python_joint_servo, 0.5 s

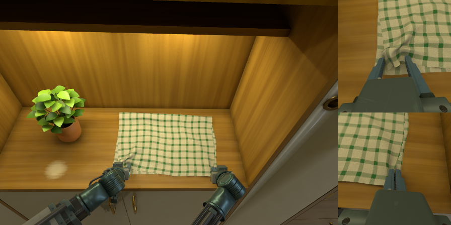R joints -3 137 143 28 -62 -49, 837 -35 880, 45 44 -78, 70 -71 0, 2. L joints -4 8 12 -32 -66 57, 574 248 880, 44 45 -78, 72 -70 0, 43. Torso joints 577. Camera 350 -182 1803, 48 42 -77, 69 -72 4
right.servo_j([-0.044, 0.137, 0.143, 0.497, -1.081, -0.863])
right.gripper.move(0.002)
left.servo_j([-0.070, 0.008, 0.012, -0.551, -1.151, 0.993])
left.gripper.move(0.043)
torso.move(0.577)

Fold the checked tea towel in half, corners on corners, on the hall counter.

right.servo_j([-0.045, 0.137, 0.143, 0.495, -1.081, -0.862])
right.gripper.move(0.000)
left.servo_j([-0.048, 0.003, 0.008, -0.553, -1.156, 0.999])
left.gripper.move(0.060)
